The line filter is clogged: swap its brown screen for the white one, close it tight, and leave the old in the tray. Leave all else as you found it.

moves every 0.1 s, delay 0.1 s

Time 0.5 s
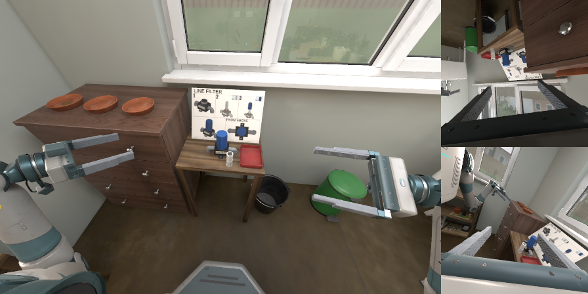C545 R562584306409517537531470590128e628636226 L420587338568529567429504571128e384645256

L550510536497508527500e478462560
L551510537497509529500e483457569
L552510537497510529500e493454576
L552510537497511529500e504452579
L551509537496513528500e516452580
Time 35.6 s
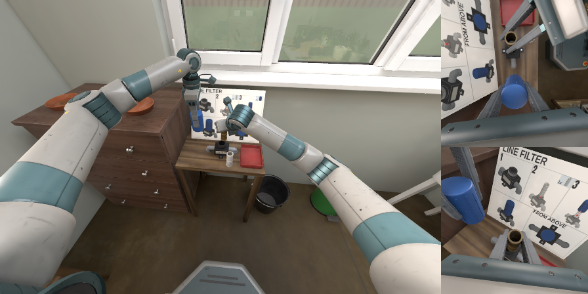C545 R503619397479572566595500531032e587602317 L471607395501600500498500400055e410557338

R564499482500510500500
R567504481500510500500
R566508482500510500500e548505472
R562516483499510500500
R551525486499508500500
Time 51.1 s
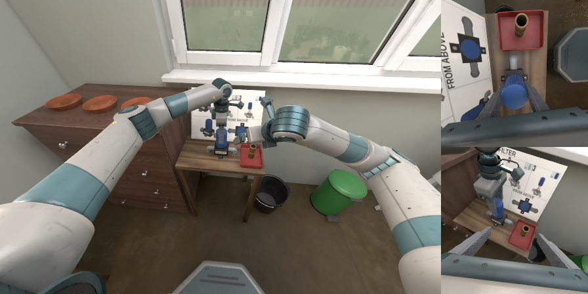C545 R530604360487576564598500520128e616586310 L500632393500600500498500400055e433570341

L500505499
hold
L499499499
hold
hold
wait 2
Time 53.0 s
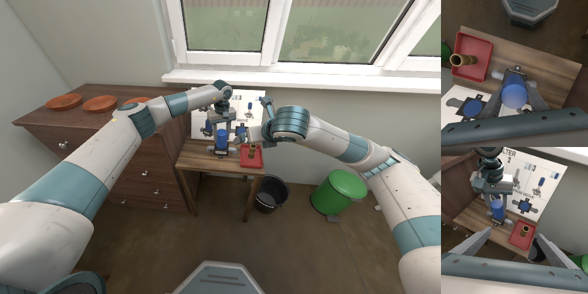C545 R530604360487576564598500520128e616586310 L500634393500600500403500478055e432567341

L498500498500572500500
L498500498500572500500
L498500498500572500500
L498500498500572500500
L498500498500571500500
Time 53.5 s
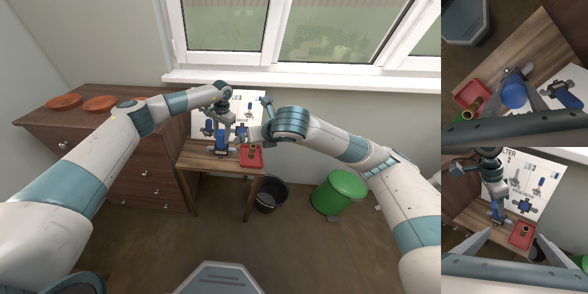C545 R530604360487576564598500520128e616586310 L500634393500600500430500571055e432565342

L498500499500571500500
L498500499500572500500
L498500499500572500500
L498500499500572500500
L498500499500572500500
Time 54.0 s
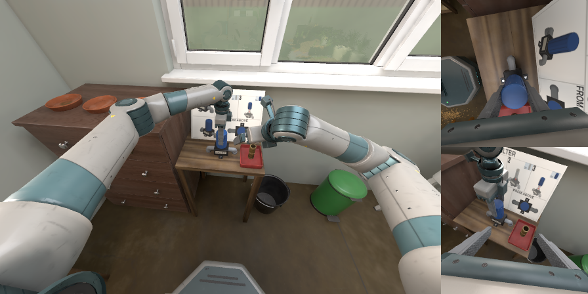C545 R530604360487576564598500520128e616586310 L500634393500600500523500597055e432564342

L498500499500572500500
L498500499500571500500
L498500499500571500500
L498500499500571500500
L498500499500570500500
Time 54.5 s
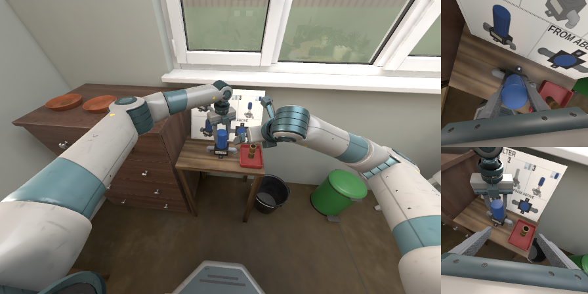C545 R530604360487576564598500520128e616586310 L500634393500600500595500533055e432563342

L498500499500562500500
L498500499500550500500
L498500499500532500500
hold
hold
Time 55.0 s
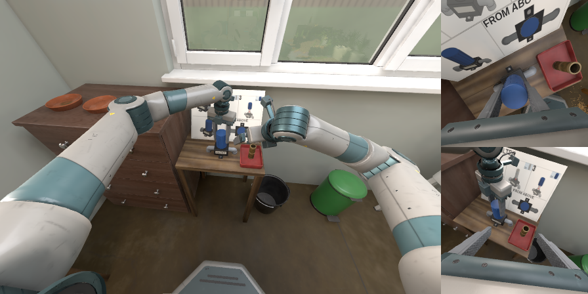C545 R530604360487576564598500520128e616586310 L500634393500600500589500454055e432562342

hold
hold
hold
L499499499500500500500
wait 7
L499500499500491500512
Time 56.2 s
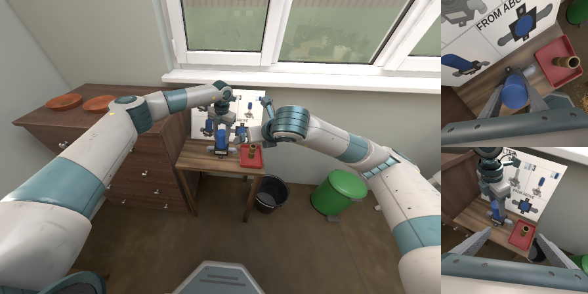C545 R530604360487576564598500520128e616586310 L500634393500600500586500449055e432562342

L498500499500481500500
L498500499500462500500
L499499499500446500500
L500498499500434500500
L500498499500429500500
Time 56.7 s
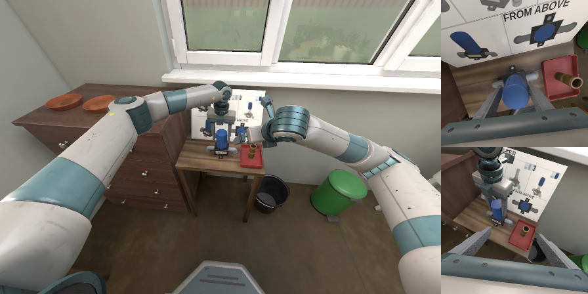C545 R530604360487576564598500520128e616586310 L500634393500600500600500490067e432562342

L500498499500428500500
L500499499500428500500
L500499499500428500500
L500499499500427500500
L500499499500427500500
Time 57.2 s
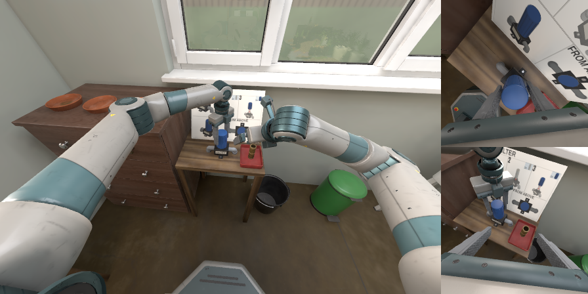C545 R530604360487576564598500520128e616586310 L500634393500600500561500579067e432563342

L499499499500427500500
L499499498500428500500
L499499499500428500500
L499499499501428500500
L499499499501427500500
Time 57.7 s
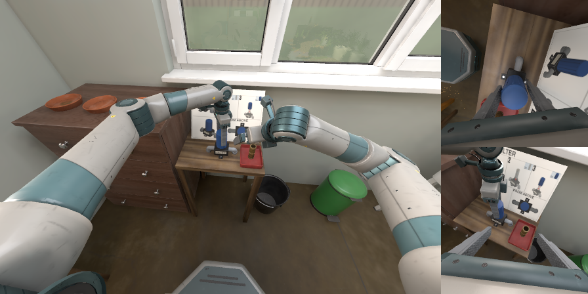C545 R530604360487576564598500520128e616586310 L500634393500600499464501593067e432564342

L500499499500427500500
L500499499500427500500
L500499499500427500500
L500499499500428500500
L499499499500428500500
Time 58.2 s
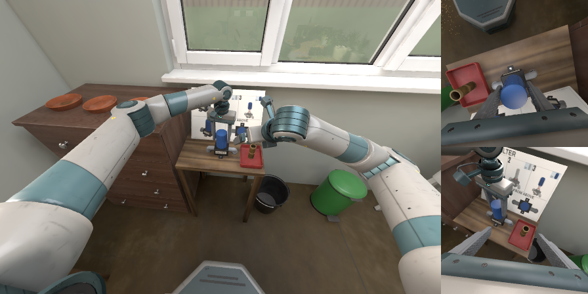C545 R530604360487576564598500520128e616586310 L500634393500600500401500517067e432566342

L499499499500428500500
L499499499500427500500
L500499499500427500500
L500499498500427500500
L499499498500429501500
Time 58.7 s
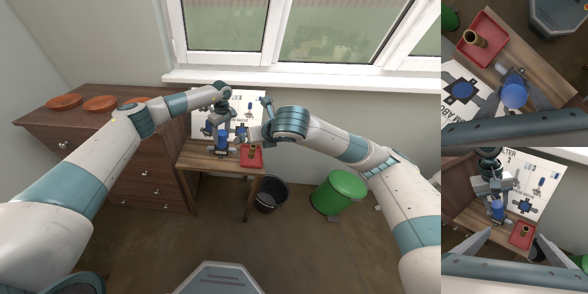C545 R530604360487576564598500520128e616586310 L500634393500600500434500425067e432567341

L499499499500438501500
L499499499500450500500
L500499499500468500500
L499499499500485500460
L500499499500503500460
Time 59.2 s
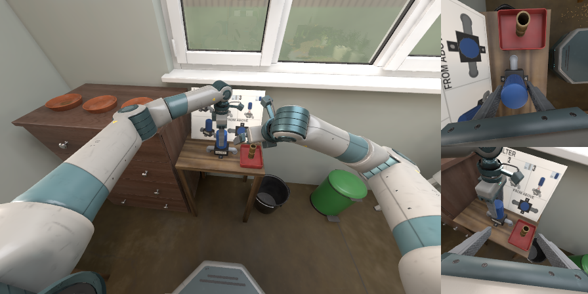C545 R530604360487576564598500520128e616586310 L500634393500600500502500400066e432569341

L499499499500517500460
L499499499500537500490
L499499499500554500490
L499500499500566500490
L499500498500571500500
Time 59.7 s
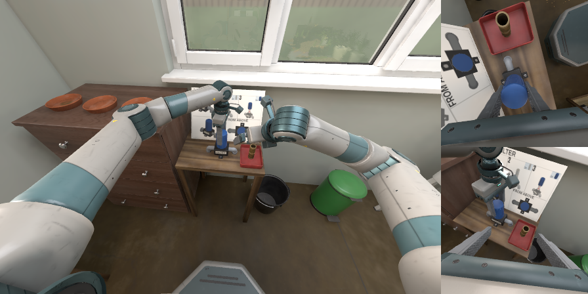C545 R530604360487576564598500520128e616586310 L500634393500600500462500407056e432568341

L499500498500572500500
L499500498500573500500
L499500498500573500500
L499500498500573500500
L499500498500573500500
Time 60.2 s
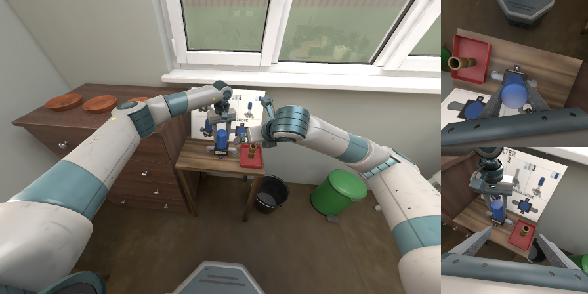C545 R530604360487576564598500520128e616586310 L500634393500600500401500483056e432566341

L499500498500573500500
L498500498500573500500
L498500498500573500500
L498500498500573500500
L498500498500573500500
